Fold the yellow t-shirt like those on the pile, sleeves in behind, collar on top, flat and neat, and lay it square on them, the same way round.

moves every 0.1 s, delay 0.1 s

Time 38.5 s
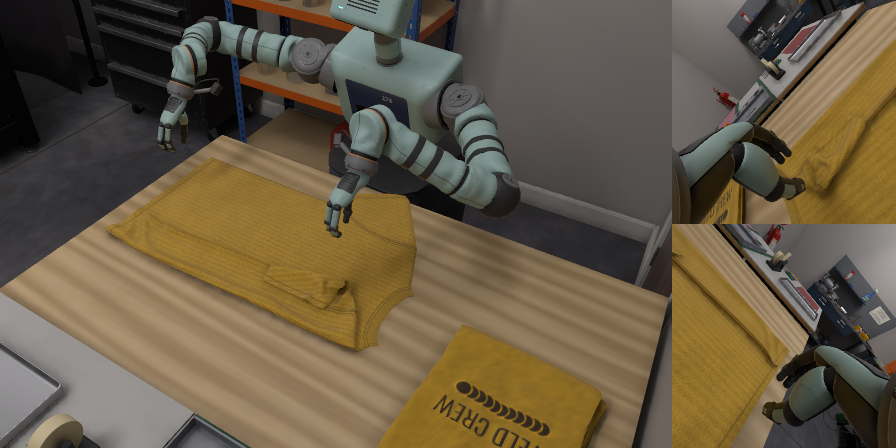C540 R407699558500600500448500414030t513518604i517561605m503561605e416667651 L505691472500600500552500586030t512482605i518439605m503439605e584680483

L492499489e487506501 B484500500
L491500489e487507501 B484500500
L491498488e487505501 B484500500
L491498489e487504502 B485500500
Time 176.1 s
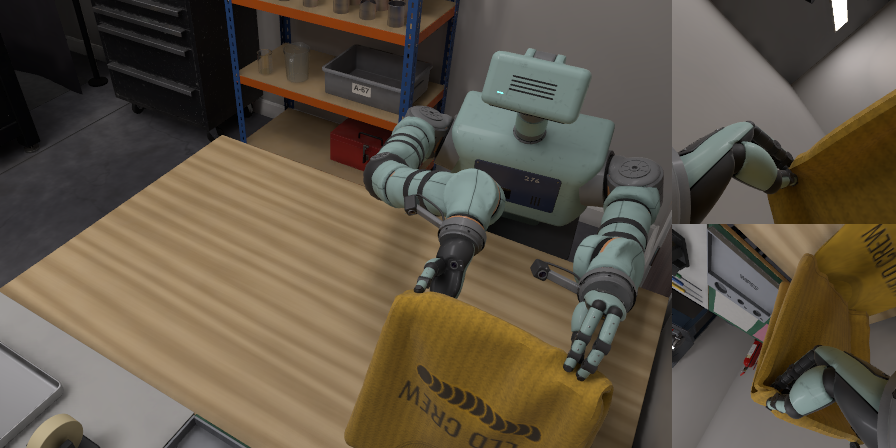C540 R528638373447463424508587452002t512525605i518540605m502540605e528664477 L566633345448541425501588547000t508471605i518461604m504456606e623689428

hold
hold
hold
hold
hold
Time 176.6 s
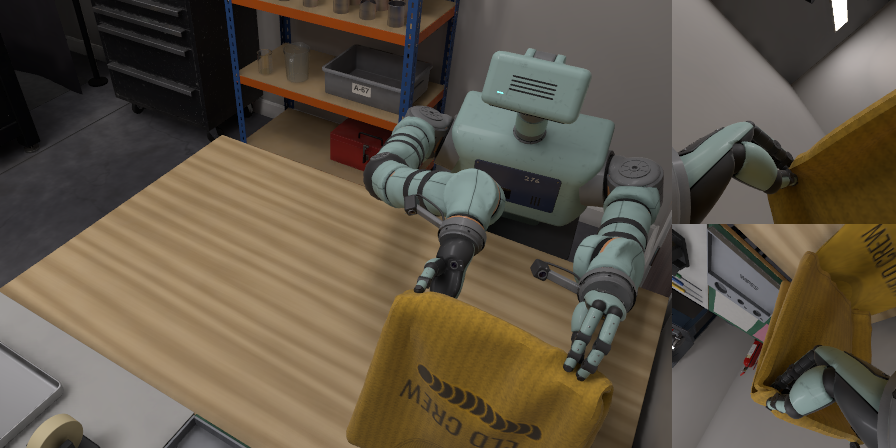C540 R528638373447463424508587452002t512525605i518540605m502540605e528664477 L566633345448541425501588547000t508472605i518461604m504456606e623689428

hold
hold
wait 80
R500500499499500501500 L499499499
R499501497 L498500495
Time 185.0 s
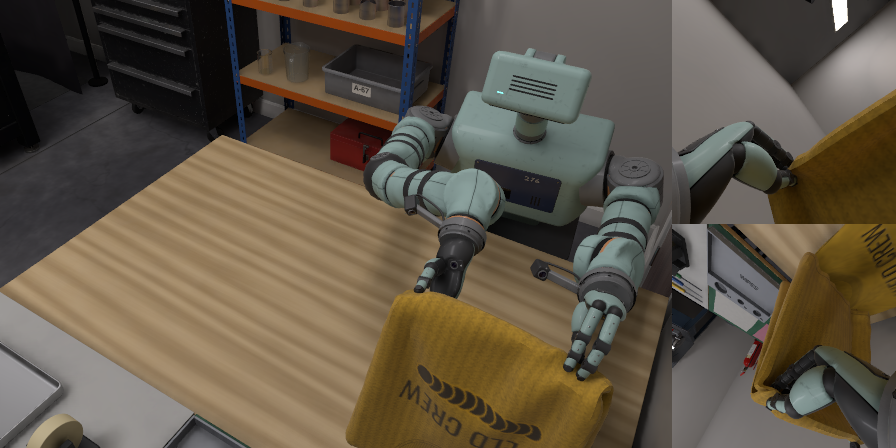C540 R528638373447463424508587452002t512526605i518540605m502540605e528664477 L566633345448541425501588547000t507472604i518461604m504456606e623689428

R498502495498500501500 L497502492499500501500
R497502493498500501500 L497502491
R498503492498500502500 L497502490499500501500
R498503492498500502500 L496502490498500501500
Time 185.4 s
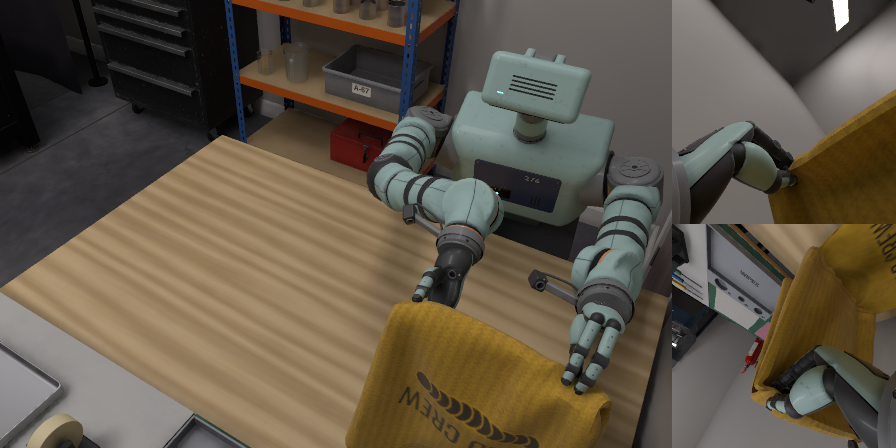C540 R527639369448460425507586450002t512525605i518540605m502540605e530664476 L565635341448540425501589546000t507472604i518461604m504456606e623686428

R497503492498500501500 L496503489
R497503492498500501500 L496503489
R497502492498500502500 L496502490499500501500
R498502493498500502500 L497502491
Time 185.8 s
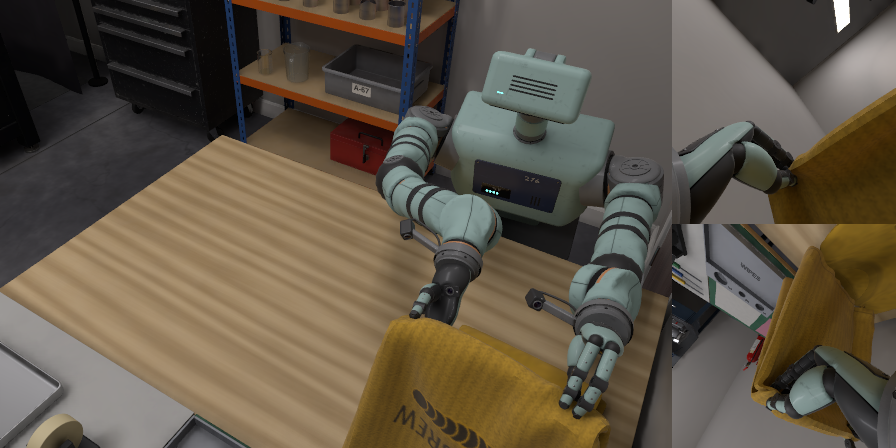C540 R526641365448457426505585447002t512525605i518540605m502540605e534664475 L563637334447538424500589545000t507472604i518461604m504456606e623681428

R498502496498500501500 L498502493499499501500
R499502498 L499501496
R499500500499500501500 L499500500499500500500
hold
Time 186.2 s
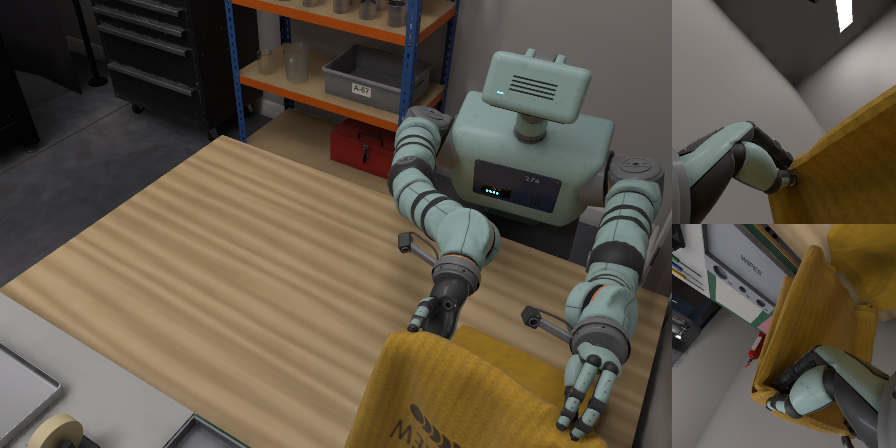C540 R525642361449455427504584445002t512525605i518540605m502540605e539664474 L561638330447536423498590544000t507472604i518461604m504456606e622675429

hold
hold
hold
L503498504
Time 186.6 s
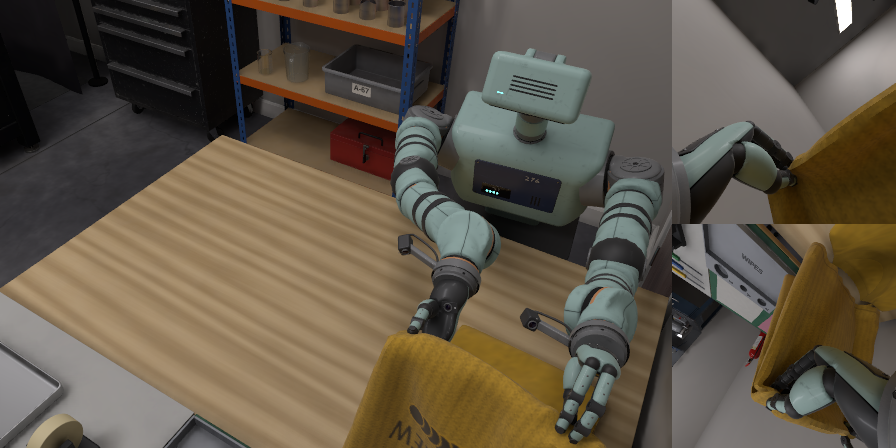C540 R525642360450454427503583445002t512525605i518539605m502540605e540663473 L561638329447536423498590543000t507472604i518461604m504456606e622674429

R500499505 L504498505
R500499506 L504498506
hold
hold
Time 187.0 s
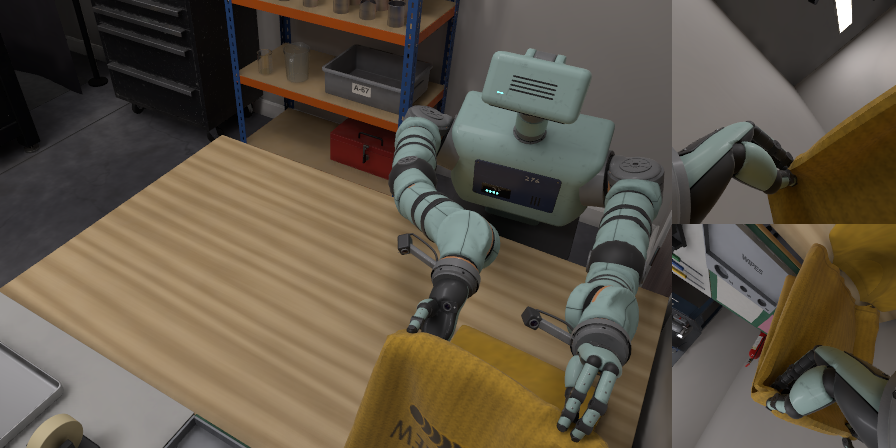C540 R525642361449454427503583445002t512525605i518539605m502540605e539664474 L561638330447536423498590543000t507472604i518461604m504456606e622676429

hold
hold
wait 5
R501502504 L502502503
R501506505500499500500 L503505504
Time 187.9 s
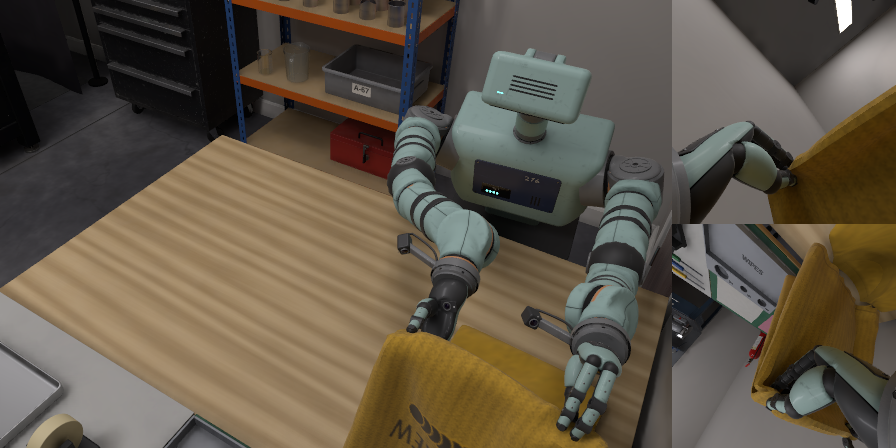C540 R525643361449454427503583445002t512525605i518539605m502540605e539664474 L561638330447536423498590543000t507472604i518461604m504456607e622676429

R501509505 L504507505501500499500
R502508506501500499500 L504508505502500498500
R504507507502500498500 L506507506503500498500
R506506508504500497500 L507507508505500497500
